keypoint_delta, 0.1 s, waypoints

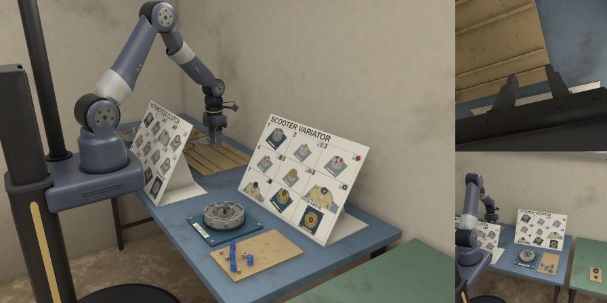R -60 522 1419, 0 100 -1, 51 -1 -86, 46. Base. Camera 639, -1 37 93, 100 2 0

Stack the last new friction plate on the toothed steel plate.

R458507563501500502499501501 B500500500
